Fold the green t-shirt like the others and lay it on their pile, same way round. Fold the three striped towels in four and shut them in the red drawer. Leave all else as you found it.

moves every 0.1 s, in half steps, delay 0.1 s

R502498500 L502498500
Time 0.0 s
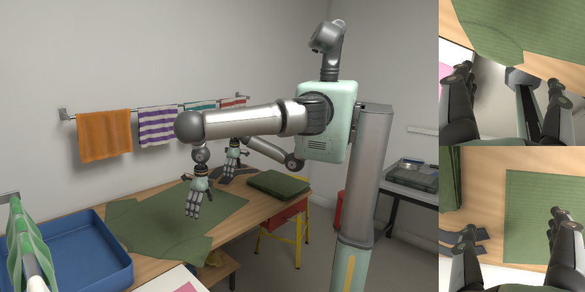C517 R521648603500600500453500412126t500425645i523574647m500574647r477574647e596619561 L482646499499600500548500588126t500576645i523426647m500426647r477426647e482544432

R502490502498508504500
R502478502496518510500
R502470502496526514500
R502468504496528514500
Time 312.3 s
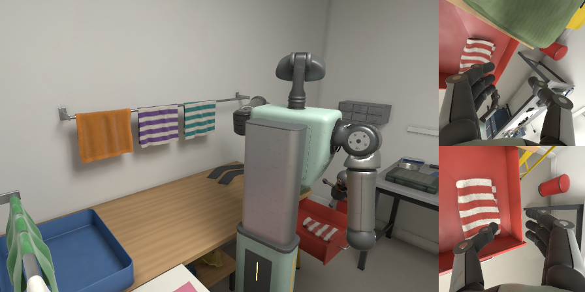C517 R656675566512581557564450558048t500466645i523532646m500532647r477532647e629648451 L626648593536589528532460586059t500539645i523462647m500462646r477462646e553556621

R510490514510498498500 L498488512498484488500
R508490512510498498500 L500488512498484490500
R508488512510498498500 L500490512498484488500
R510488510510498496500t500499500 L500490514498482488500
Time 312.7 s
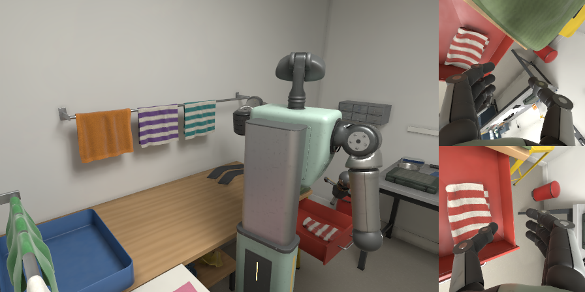C517 R658673569512576564563444554050t500466645i523533646m500533647r477533647e633648449 L626645596540586531517459590059t500539645i523462647m500462646r477462646e549556622

R510488512512498496500 L498490514496482488500
R510488510512498496500 L498488512496484486500
R510486510510498496500 L498490512496484486500
R510486512510498496500i500501500m500501500r500501500 L498492512496482486500e486498502
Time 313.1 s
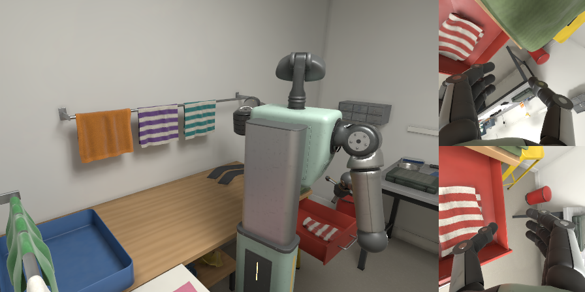C517 R661671572513570570560438551050t500465645i523533646m500533647r477533647e636647446 L626643600544583534501461592059t500539645i523462647m500462646r477462646e545557623

R512486512510498496500 L500492512496482486500e488500502
R512486510510498496500 L500490512494482486500
R512484510512498496500 L500490510494482486500
R510484510512498496500t500499500 L500490510494482486500
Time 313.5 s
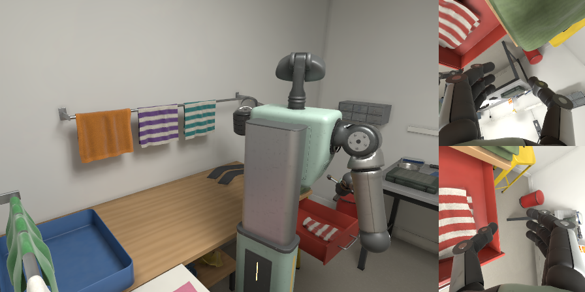C517 R663667575514565575557433547051t500465645i523534646m500534647r477534647e637647446 L626641603548579537484466593059t500539645i523462647m500462646r477462646e542558624

R512484508510498496500 L500492510494482484500
R512484508510498494500 L500492510494484484500
R512484510512498494500 L500490510494484486500
R512484508512500494500t500499500i500501500m500501500r500501500 L502490508492484486500
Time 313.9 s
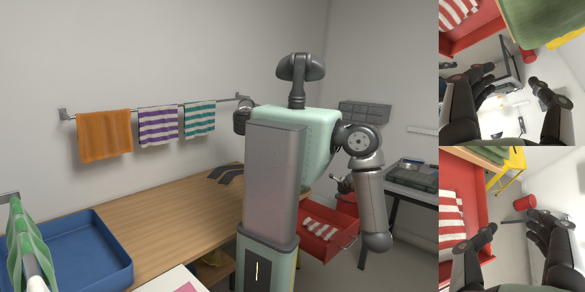C517 R666664577515558580554427542051t500465645i523534646m500534647r477534647e638646445 L627640606552576540468474591059t500539645i523462647m500462646r477462646e537559624

R512482508510500494500 L502492508492484484500
R512482508510498494500 L500494508494484484500
R512482508510498494500 L502492506494484486500
R512482506510500494500 L504492506492484486500
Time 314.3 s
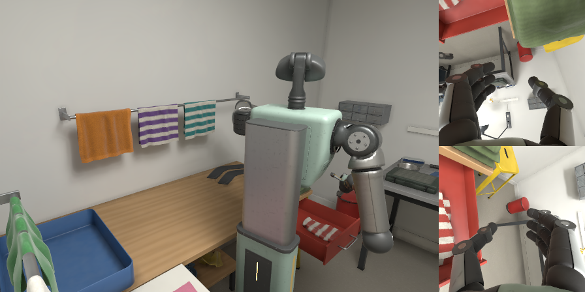C517 R669660580517551585550422537052t500464645i523534646m500534647r477534646e639646444 L627638608555572542455483588059t500539645i523462647m500462646r477462646e534562625

R514480506512500494500 L502492506492486486500
R514480504512500494500t500499500i500501500m500501500r500501500 L502492506492486484500
R512482504510500494500 L504492506492486484500
R512482504510498494500 L504494506492486486500e490504500
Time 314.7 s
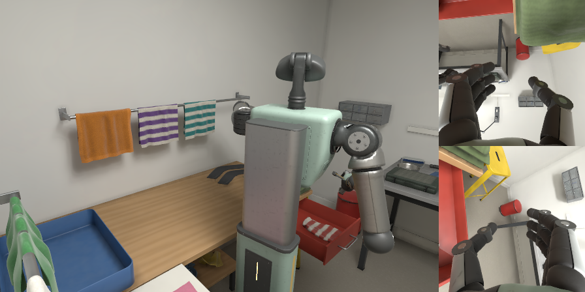C517 R672656581519543588546417530053t500464645i523535646m500534647r477534646e639646444 L628637610558569544444495583059t500539645i523462647m500462646r477462646e531564625

R514480506510498494500 L504494504492486486500
R514480504510500492500t500499500 L504492504490486484500
R512480504510500492500 L504492504490486484500
R510480504510500494500 L504492504490486484500
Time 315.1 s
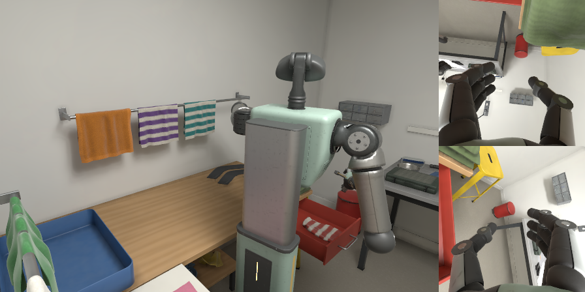C517 R676652583520535591541412525054t500463645i523535646m500535646r477535646e640646444 L630636611560566545435507576059t500539645i523462647m500462646r477462646e528565625

R512478502510500492500 L506492502490486484500
R512480502510500492500i500501500m500501500r500501500 L506494502490486486500
R512480502510500492500 L506494502490486486500
R512480502510500494500 L506494502490488484500
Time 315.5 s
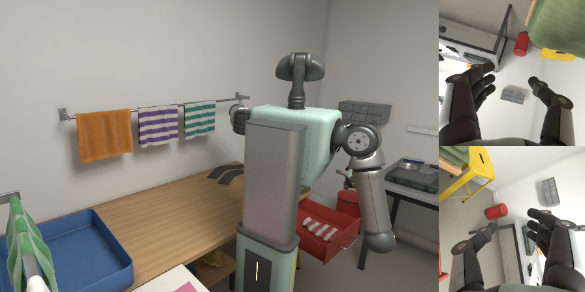C517 R678648584522528594536409518054t500463645i523535646m500535646r477535646e640645444 L631634613563563546429521567059t500539645i523462647m500462646r477462646e526568625

R512480500510500494500 L506492502490488484500
R512478500510500492500t500499500 L506492504490488484500
R510480500510500492500 L508492502490488484500e494504496
R510480500510502492500 L508494500488488484500
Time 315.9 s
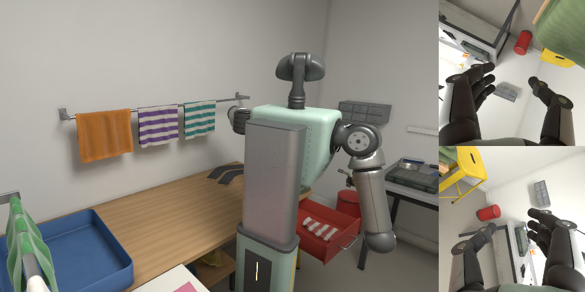C517 R681643584523519595531406512055t500463645i523536646m500536646r477536646e641645444 L632633614565559547426535558059t500539645i523462647m500462646r477462646e523570624

R512480498510502492500 L508494500488488484500
R510480498508500492500i500501500m500501500r500501500 L506494502490488486500
R510480498508500492500 L508492502490488484500
R510480498510500492500 L508494500488488484500
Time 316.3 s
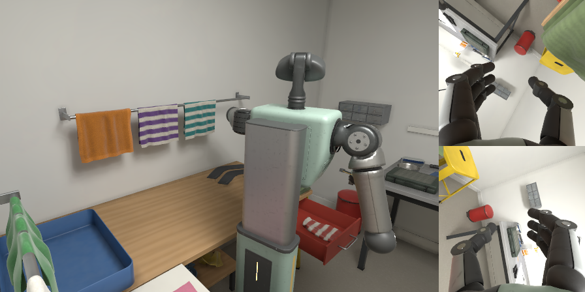C517 R684639584525512596525403505056t500462645i523536646m500536646r477536646e641645443 L634632614567556548426548547059t500539645i523462647m500462646r477462646e522572624

R510480498508502492500 L508496500488488484500
R508480498508502492500t500499500 L508494500488490484500
R508480498508500492500 L508494500488490486500
R508480496508500494500 L508494500488490486500
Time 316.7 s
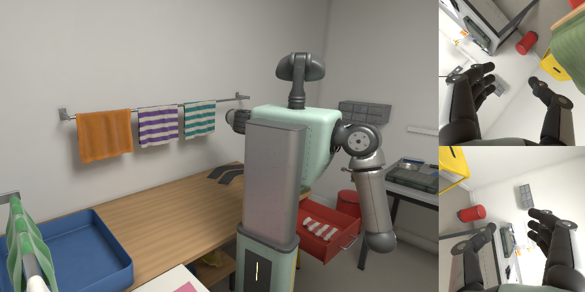C517 R686635584526504596519402499056t500462645i523536646m500536646r477536646e641645444 L636631615569553549429561535059t500539645i523462647m500462646r477462646e520575623

R508480496508502494500 L510496498488490484500e500506498
R508482496508502492500 L508494498488490484500
R508482496508500492500 L508494498488490486500
R508482496508500492500t500499500i500501500m500501500r500501500 L508496498488490486500
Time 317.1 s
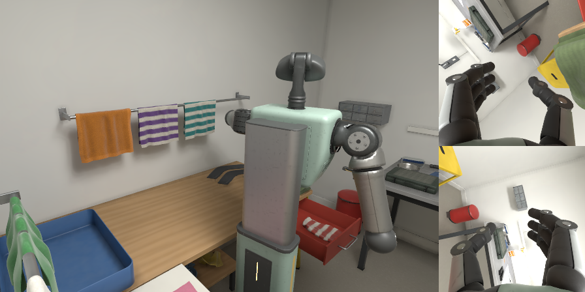C517 R688631584527497596513401493057t500462645i523536646m500536646r477536646e641645444 L638631615571550549434571523059t500539645i523462647m500462646r477462646e520576623

R506484496508502492500 L508496498488490486500
R506484496508502494500 L508496498488492486500
R504482496506500494500 L508494498488492486500
R504482496506500492500 L508496498488492486500
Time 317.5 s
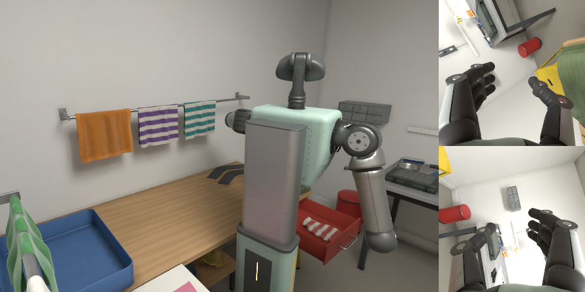C517 R690627583527490596508401488058t500461645i523537646m500537646r477537646e641645444 L641630615572548550440579511059t500539645i523462647m500462646r477462646e520579623

R506484494506502492500 L510496498488492486500
R506486496506502494500 L508496498490492488500e506506500
R502490498 L504496498496496492500e506500500
L500498498
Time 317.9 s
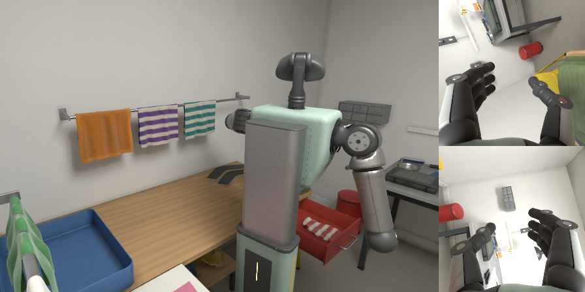C517 R691624583527485595502401484058t500461645i523537646m500537646r477537646e642645444 L642629615574546550447585500059t500539645i523462647m500462646r477462646e520581622

L498500498500500500500
L498498498
hold
hold
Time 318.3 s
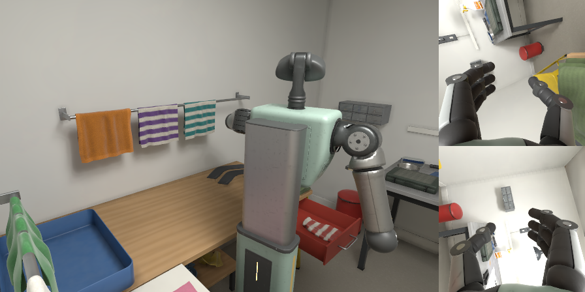C517 R691624583527484595502401483058t500461645i523537646m500537646r477537646e642645444 L643629615574545550448586499059t500539645i523462647m500462646r477462646e520581622

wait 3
R498500498
hold
hold
R504486496506500494500t500499500m500501500r500501500 L506498496490494488500
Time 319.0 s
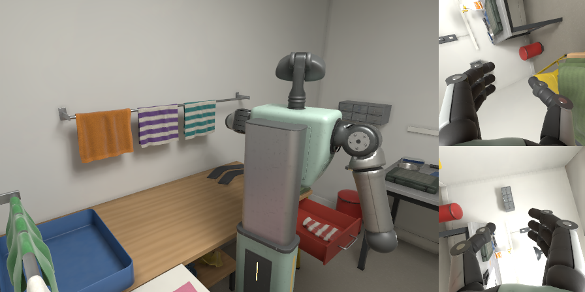C517 R691624583527485595502401483058t500461645i523537646m500537646r477537646e642645444 L643629615574545550448586499059t500539645i523462647m500462646r477462646e520581622

R508474494510502490500 L514496496480486478500
R508472492510502488500 L516496496478486476500
R506476492510502488500 L516496498480488476500e510514498
R504486494 L508498498486492486500
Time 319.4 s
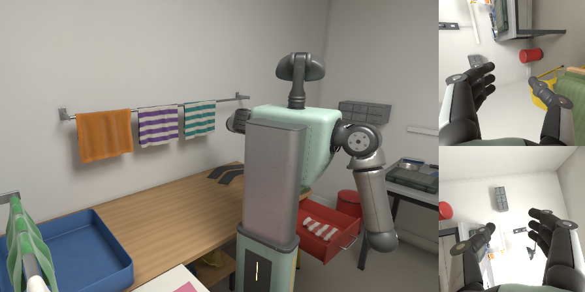C517 R692619582527477594494403477059t500461645i523537646m500538646r477537646e643645444 L646629614576542550462591482059t500539645i523462647m500462646r477462646e521584622

R502494496
R500496498502500500500
R498498498
hold
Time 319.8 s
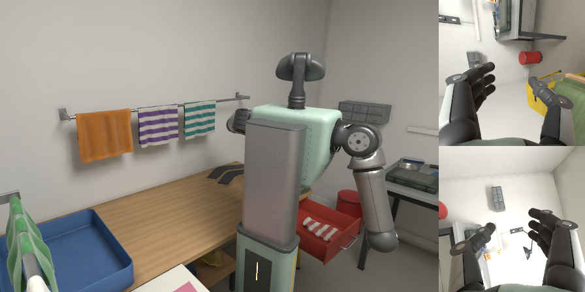C517 R693618581527474593493403475059t500461645i523537646m500538646r477537646e643645444 L646629614576541550466591477059t500539645i523462647m500462646r477462646e522585622

hold
L500498496e494526492
Le486552482
Le482560476
Le482562472
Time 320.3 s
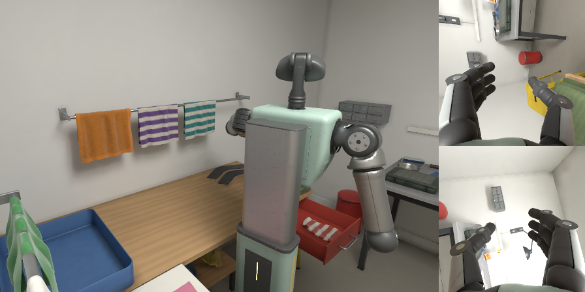C517 R693618581527474593493403475059t500461645i523537646m500538646r477537646e643645444 L647629614576541550466591477059t500539645i523462647m500462646r477462646e520591620

L500498498502500498500e486562470
Le488558470
Le490556466
Le490558462
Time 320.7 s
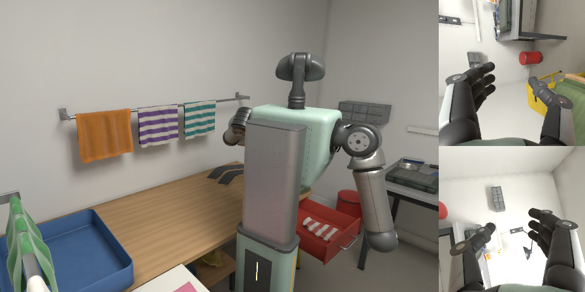C517 R693618581527474593493403475059t500461645i523537646m500538646r477537646e643645444 L647629614576541550466591478059t500539645i523462647m500462646r477462646e517604614

Le493560458
Le495562454
Le499560452
Le501558448
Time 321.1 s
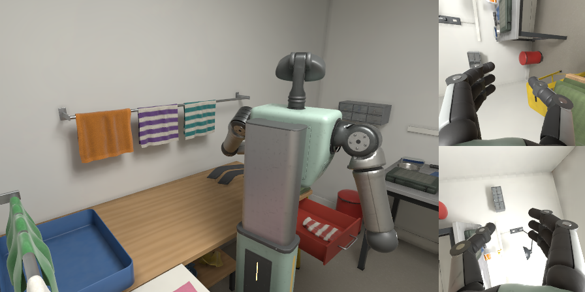C517 R693618581527474593493403475059t500461645i523537646m500538646r477537646e643645444 L647629614576541550466591478059t500539645i523462647m500462646r477462646e515617604

Le505558442
Le509558436
Le513556434
Le519554430
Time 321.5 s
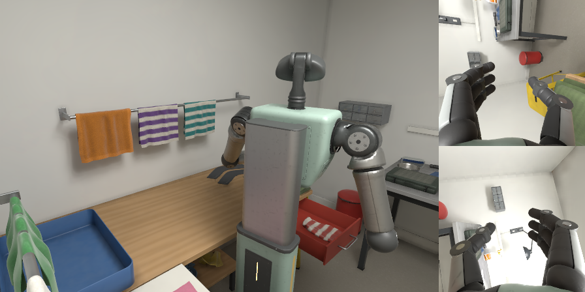C517 R693618581527474593493403475059t500461645i523537646m500538646r477537646e643645444 L647629614576541550466591478059t500539645i523462647m500462646r477462646e515630592

Le523550426
Le527546422
Le531542420
Le523524448
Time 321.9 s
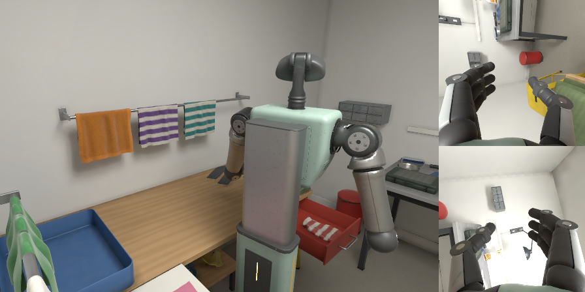C517 R693618581527474593493403475059t500461645i523537646m500538646r477537646e643645444 L647629614576541550466591478059t500539645i523462647m500462646r477462646e519641575

L498496500
hold
hold
hold
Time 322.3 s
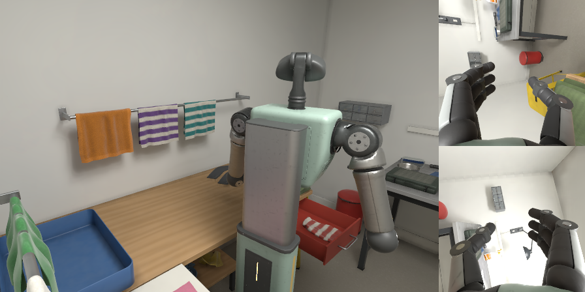C517 R693618581527474593493403475059t500461645i523537646m500538646r477537646e643645444 L647629614576541550466591478059t500539645i523462647m500462646r477462646e522644568

hold
B500500504
B500500511
B500500520
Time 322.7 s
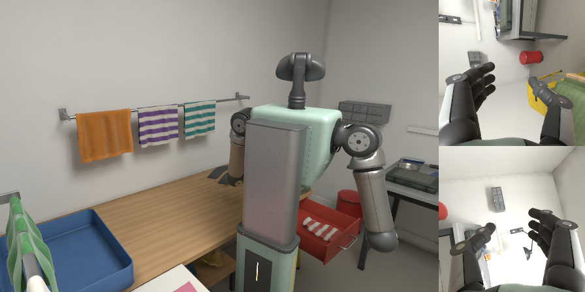C517 R692618582526474593493403475059t500461645i523537646m500538646r477538646e643645445 L645629615576540551466591477059t500539645i523462647m500462646r477462646e522644568

B500500528
B501500536
B501500543
B501500550
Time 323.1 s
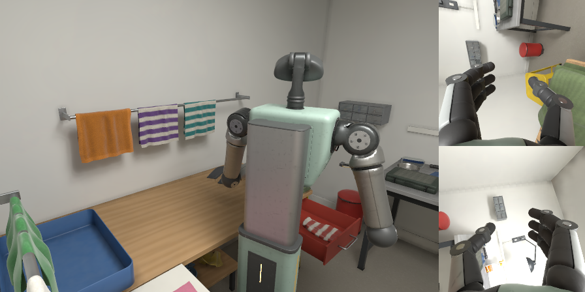C517 R683618594517474595496403474059t500461645i523537646m500538646r477538646e646645451 L633629622571540558469591474059t500539645i523462647m500462646r477462646e515644564

B501500556
B501500562
B500500568
B500500572
